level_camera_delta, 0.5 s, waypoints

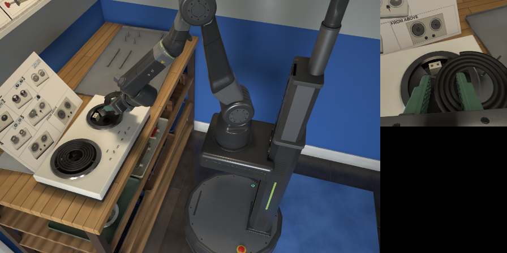R -321 868 909, -71 60 38, 47 0 88, 35. Base. Camera 1016, 0 74 67, 100 0 0

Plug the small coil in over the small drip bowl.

R447513474500500500466 B500500500
